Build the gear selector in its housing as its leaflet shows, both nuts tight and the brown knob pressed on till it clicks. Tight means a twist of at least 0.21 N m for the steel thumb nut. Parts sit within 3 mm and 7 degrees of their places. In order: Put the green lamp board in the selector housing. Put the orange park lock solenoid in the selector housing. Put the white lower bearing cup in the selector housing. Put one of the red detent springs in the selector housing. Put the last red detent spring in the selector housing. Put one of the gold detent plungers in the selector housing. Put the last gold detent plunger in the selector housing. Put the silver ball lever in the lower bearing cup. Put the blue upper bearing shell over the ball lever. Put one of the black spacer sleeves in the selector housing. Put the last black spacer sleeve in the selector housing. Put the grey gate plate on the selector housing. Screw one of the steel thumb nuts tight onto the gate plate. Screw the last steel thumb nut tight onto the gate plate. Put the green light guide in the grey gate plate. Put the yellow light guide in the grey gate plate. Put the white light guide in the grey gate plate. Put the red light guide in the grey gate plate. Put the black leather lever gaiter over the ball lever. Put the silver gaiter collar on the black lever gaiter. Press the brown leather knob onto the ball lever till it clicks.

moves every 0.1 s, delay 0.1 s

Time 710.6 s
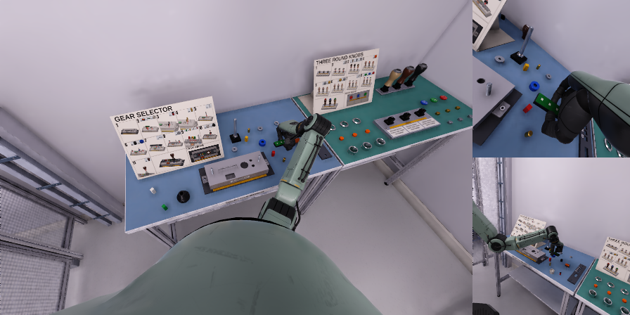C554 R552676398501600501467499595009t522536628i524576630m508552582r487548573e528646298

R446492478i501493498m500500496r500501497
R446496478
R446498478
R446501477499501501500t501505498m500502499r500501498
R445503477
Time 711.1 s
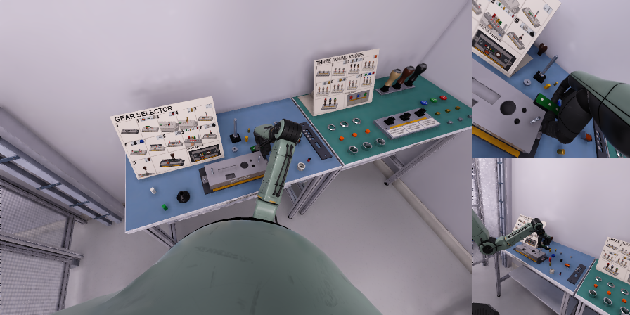C554 R524672386501600501468500595009t522536628i524576630m508552577r487550569e514656286

R446506478
R448511479r499501499
R457519482
R467526486500500500500
R481527491
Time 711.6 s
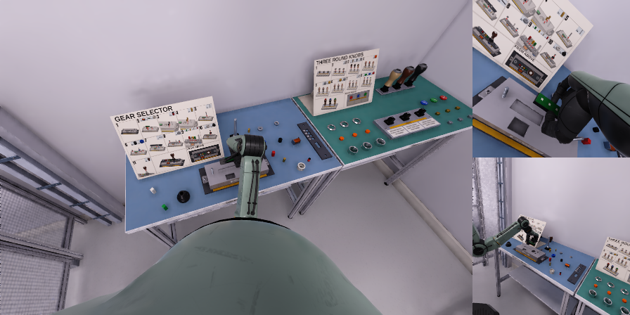C554 R496677374501600500469500595010t523536628i524576630m508554576r486551567e503662272

R492523496
R499515499500500501500
R500507500
hold
R500501500
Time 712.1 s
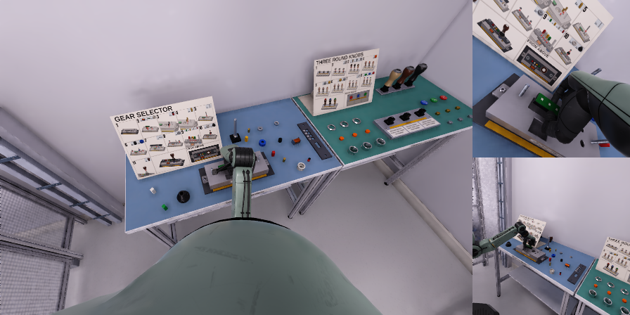C554 R490687371500600500469500595010t523536628i524576630m508554576r486551567e501663265

hold
hold
hold
hold
R501501499
R501502498
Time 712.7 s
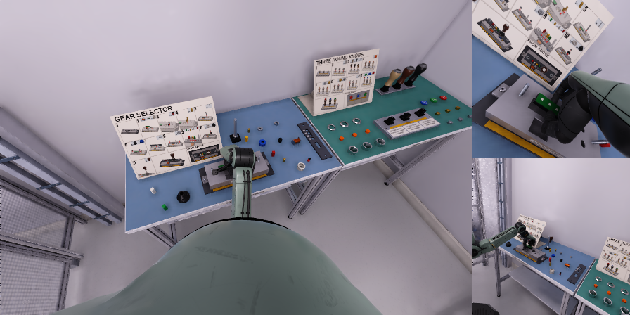C554 R490688372500600500469500595010t523536628i524576631m508554576r486551567e501663265

R501502497500499500500
R502502497501499500500
R501503499
R500503500
R500503500
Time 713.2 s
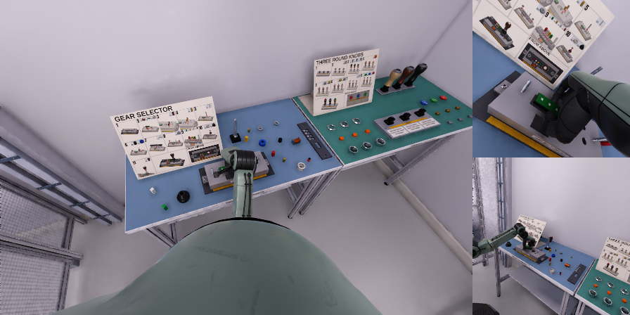C554 R491689371500600501468499595010t523536628i524576631m508554576r486551567e501664263

R500503500
hold
hold
R500500500500500500500
hold
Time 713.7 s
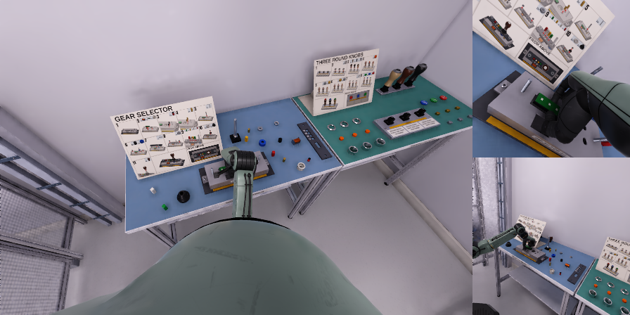C554 R491690371500600502468499595010t523536628i524576630m508554576r486551567e501664263

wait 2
Rt500504499i501495498
R500502500t500501500i500498499
R500503500499500500500t500499500i500501500
hold
Rt500499500
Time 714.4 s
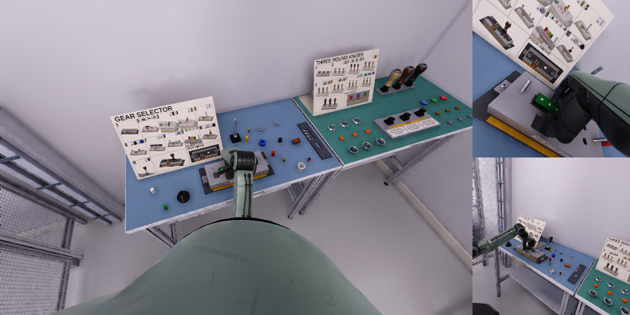C554 R491690371500600501468499595011t523535628i524576630m508554576r486551567e501664263

Rt500499500i500501501
Rt500496500i499504501
Rt500493502i499508501m500499504r500499504
Rt500493502i499509501m500500507r501499506
Rt500495500i499508501m500500507r501499506
Rt499496500i499505501m500500507r500499507
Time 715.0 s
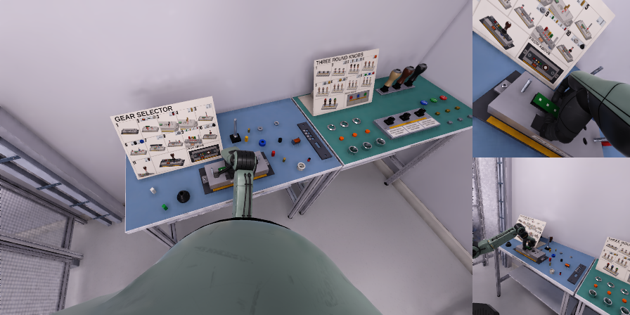C554 R491690371500600501468499595019t523530629i523582630m508553580r486550570e501664263

Rt499499500i499502501m500499507r500498508
R500500500t500503500i500499501m500499505r500499505
R500488500t500506499i500496500m500499499r500500499
R500476501t501507498i501493498m500500496
R500481501t501506498r500500496
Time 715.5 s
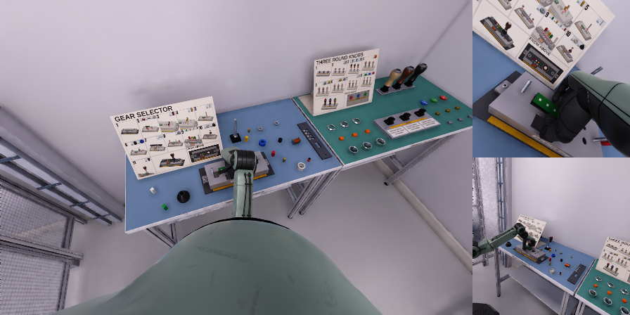C554 R491689370500600501468499595021t522528629i523584630m508553589r486549579e501664264

Rt500498501i500503501m500500503r500499503
Ri499505502
R500500500m500500504r500500504
hold
Rt500497505i499505507
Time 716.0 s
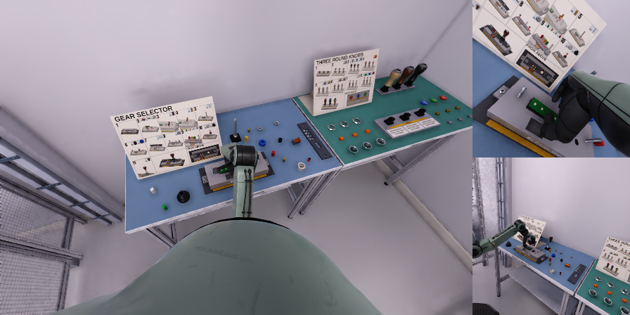C554 R491683371500600501468499595018t523530629i523583630m508552589r486548580e501663266

Rt500489515i497517517
Rt501472519i497532518
Rt500467514i499531510
Rt499469505i500523501
Rt497483499
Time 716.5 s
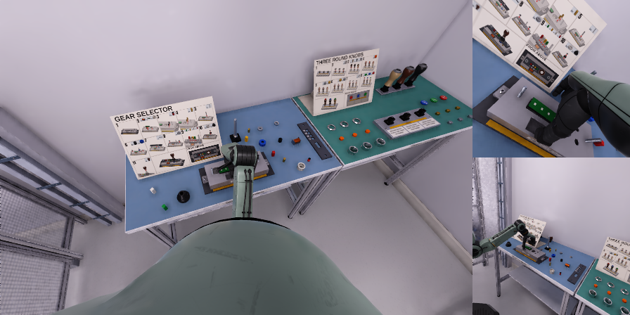C554 R491683371500600501468499595067t523499649i520618650m508552589r486548580e501663266

hold
Rt498497499
R500498500t499506501i500498501
R502488502t499510501i500495501
R507477505t500513501i500492501
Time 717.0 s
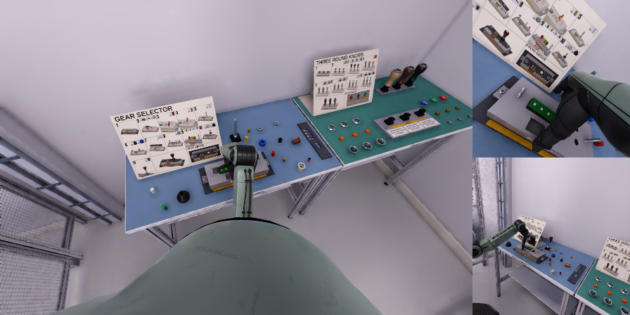C554 R491683371500600501468499595081t520488648i519625649m508552589r486548580e501663266

R520473511501500498500t500511500i500491501
R533476518501499497500t500511500i500490500
R542482523501499497500t500511500i500490500
R546488525502499497500t500511500i500490500
R546492526502499496500t500511500i500490500
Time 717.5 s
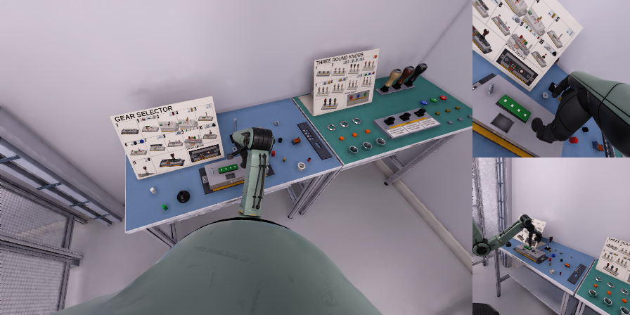C554 R507670380504600503467499594052t520509649i520608650m508552590r486548580e506660278

R546495526502500496500t500511500i500489500
R546497526503500496500t500510500i500489500
R547498526503499496500t500509500i500489500
R547499526503499496500t500507500i500489500
R547500526503500496500t500501500i500495500
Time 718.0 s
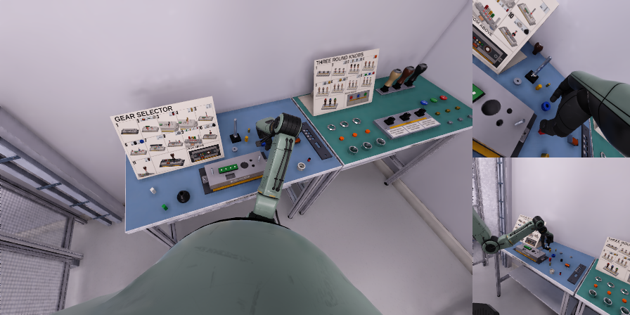C554 R533668394510599507465497594029t520524649i520591650m508552590r486548580e516653291

R547501527503500496500t500502500i500495500
R546502527503499496500t500499500i500498500
R546504526503499496500t500505499i500493499m500500498r500500498
R546506526503499496500t500501500i500498500m499500500r501500500
R546509525503499495500t500503500i500497500m499500500r500500499
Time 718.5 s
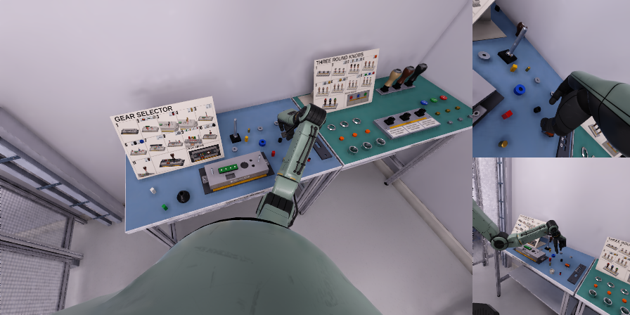C554 R559669409516598511464496593021t520528648i520583650m508552588r486549579e528643303

R543514524503499495500t500508499i501493499m500500498r500500498
R533521519503500497500t500501500i500499500m500500501r500500501
R523526513503500498500t500498500i500502500
R511525507i499505501r500500502
R503520503
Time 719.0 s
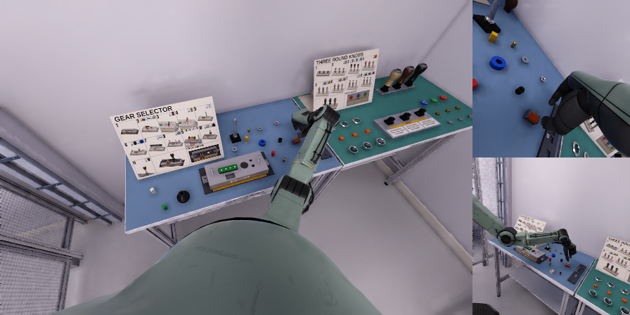C554 R577678419521597514462495592017t520531648i520582650m508552589r487548579e538632311

R499512500
R499506499
R499502500
hold
hold
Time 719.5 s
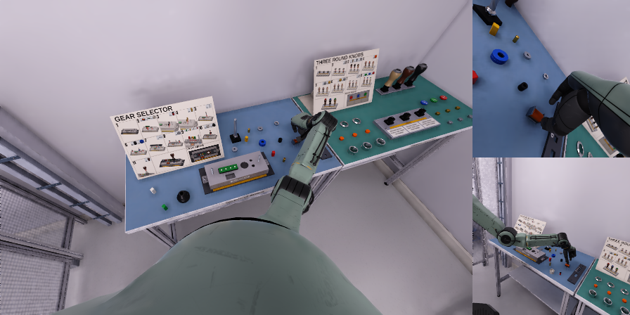C554 R578684420521596515462494592021t520528648i520584650m508552590r487548580e539632311

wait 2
R499507499
R498514498
R498514498
R499510499
R500508500
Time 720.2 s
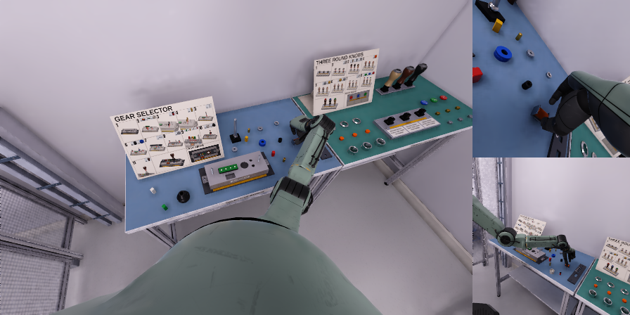C554 R578688419521596515462494592021t520528648i520584650m508552590r487548580e538633310

R500507500
R500505500
hold
R500501500
hold
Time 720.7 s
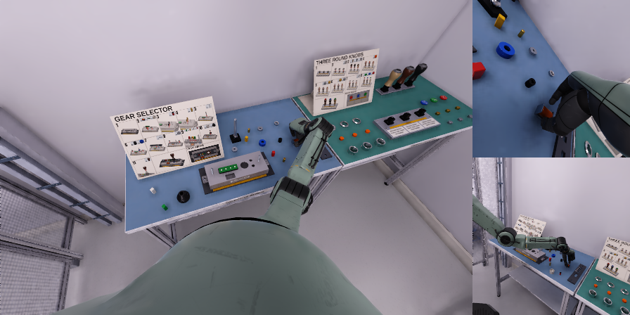C554 R578692419522596515462494592021t520528648i520584650m508552590r487548580e538632310

hold
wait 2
Rt500503501i500496500
Rt500505501i501494500
Rt500505500i501494500
Rt500500499i501494500
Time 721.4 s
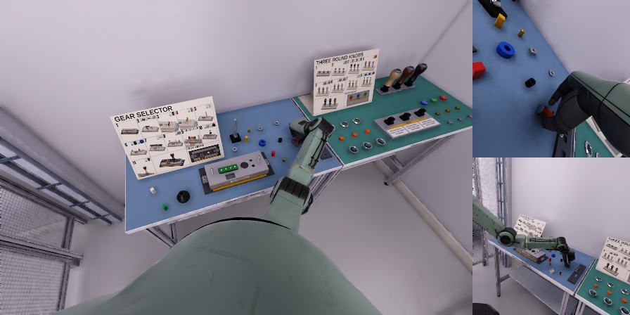C554 R578692419522596515462494592016t520531649i521580650m508552590r487548580e538632310

Ri500494500
Rt500498500i500494500
Ri500494500
Ri501494500
Rt500503500i500496499r500500499
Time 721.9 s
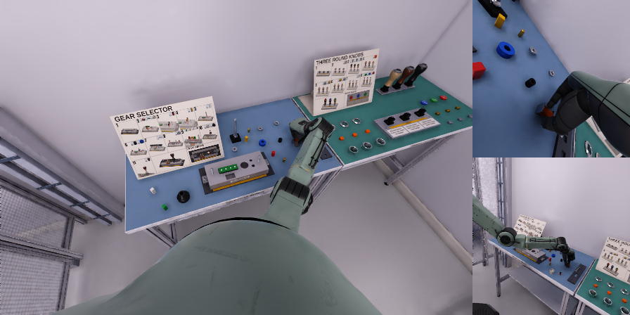C554 R578692419522596515462494592013t520530649i521572651m508552590r487548580e538632310

Rt500509498i501492497m500500497r500500497
Rt501515497i502488495m501500496r500500496
Rt501516496i502487495
Rt501516496i502486495m500500496r500500496
Rm500500496
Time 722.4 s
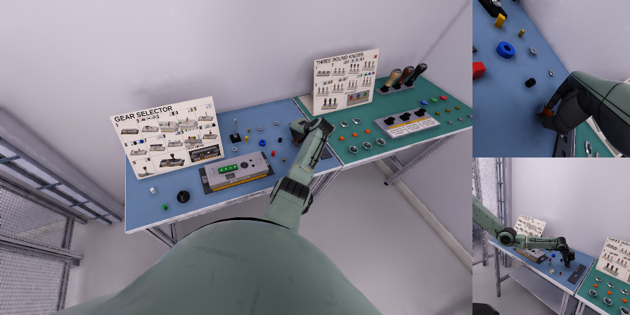C554 R578692419522596515462494592010t519532648i521570650m508552586r487548576e538632310

R500495500t502516496m500500496r500500497
R500487500m500500496r500501497
R493477498
R482468496m500500496r500501497
R469468493
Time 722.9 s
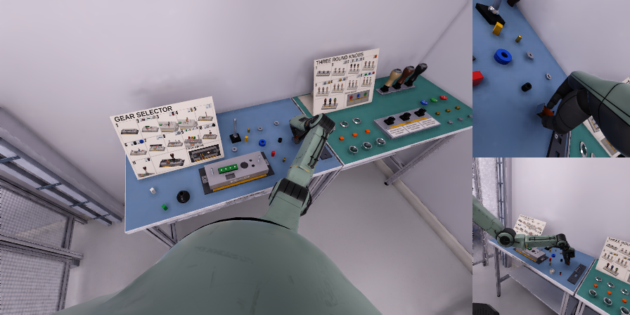C554 R576685419521596516462494592010t519532648i521570650m508553580r487549571e537634309

R458475489499501500500m500501497r500501497
R451483485
R448488482500501500500
R446491478500501500500m500501499r500501499
R446493476499501500500
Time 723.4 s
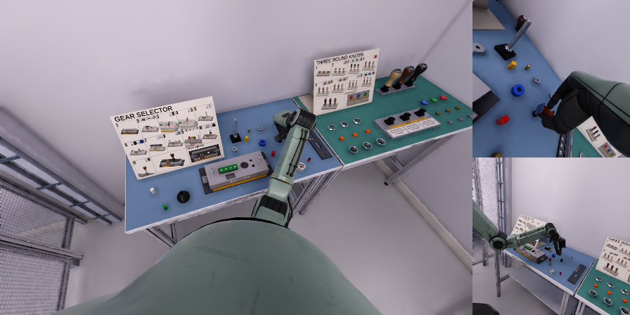C554 R551674411522596516463493593010t519532648i521570650m508554577r487551568e525645301

R446495475499501501500
R447497473499501501500
R448498470499501500500
R449499468499502500500
R450499467
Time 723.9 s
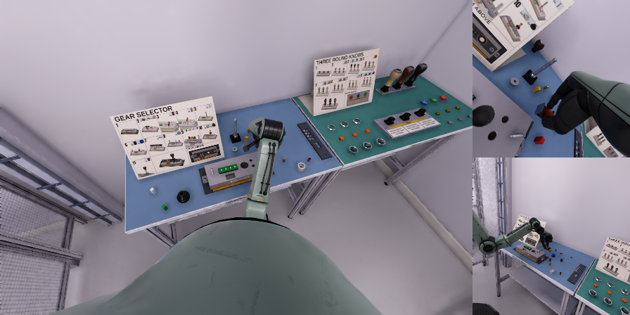C554 R523671396523596515466494594011t519532648i521570650m508554576r487551567e510656288

R452500464499501501500
R454502462499501501500
R457504459499501500500
R464505457499501500500
R474509458499502501500
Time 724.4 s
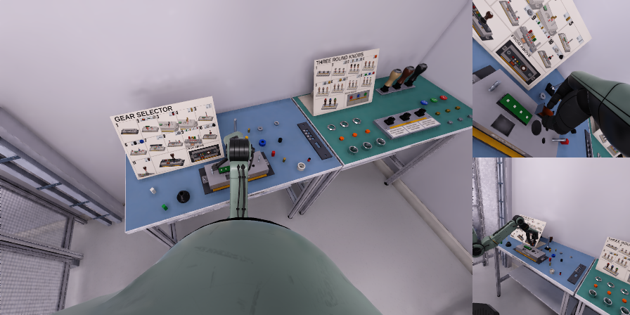C554 R498672375523596514468494595011t519532648i521570650m508554576r487551567e500662269

R484514465
R494518479
R499516491
R500510498
R500504500
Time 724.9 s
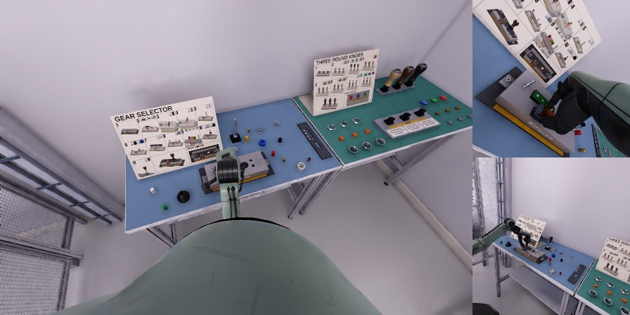C554 R492679362523596513470494595011t519532648i521570650m508554576r487551567e500665252

hold
hold
hold
R500500500
hold
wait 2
